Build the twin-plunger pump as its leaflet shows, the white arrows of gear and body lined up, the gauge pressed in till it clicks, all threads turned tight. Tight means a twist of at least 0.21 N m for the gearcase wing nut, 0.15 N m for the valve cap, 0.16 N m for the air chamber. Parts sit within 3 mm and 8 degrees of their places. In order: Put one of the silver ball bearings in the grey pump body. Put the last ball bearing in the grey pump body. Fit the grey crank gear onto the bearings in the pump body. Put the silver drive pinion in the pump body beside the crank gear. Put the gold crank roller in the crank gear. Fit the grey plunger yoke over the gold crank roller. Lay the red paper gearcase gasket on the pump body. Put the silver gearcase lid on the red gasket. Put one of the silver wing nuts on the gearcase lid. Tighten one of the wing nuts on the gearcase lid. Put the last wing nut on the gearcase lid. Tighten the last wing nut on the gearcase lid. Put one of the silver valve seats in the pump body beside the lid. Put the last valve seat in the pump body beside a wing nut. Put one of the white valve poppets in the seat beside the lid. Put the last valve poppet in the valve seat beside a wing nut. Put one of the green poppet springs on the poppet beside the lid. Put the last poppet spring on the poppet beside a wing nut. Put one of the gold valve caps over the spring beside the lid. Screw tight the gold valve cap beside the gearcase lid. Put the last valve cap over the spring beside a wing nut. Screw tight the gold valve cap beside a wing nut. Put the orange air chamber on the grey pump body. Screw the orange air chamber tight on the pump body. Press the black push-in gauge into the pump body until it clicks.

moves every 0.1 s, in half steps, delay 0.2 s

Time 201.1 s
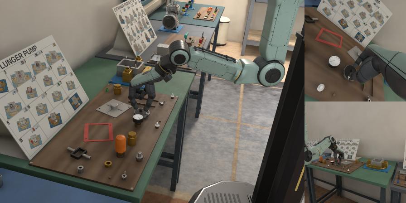C529 R497653517500600500404500528009t519536649i521575650m508553590r486548580e612610521

R500500500
hold
Rt500503500
Rt500506500i500496501
Rt500506500
Rt500506500i500495500
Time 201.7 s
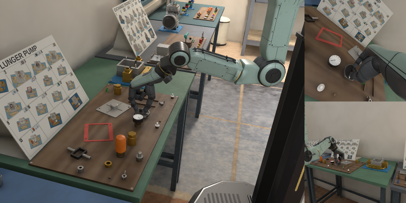C529 R497653517500600500404500528006t520539649i521575650m508553590r486548580e612610521

Rt500501500i501494500
Ri501493500
Rt500503499i500497499
Rt501509497i501495497m500500498r500500498
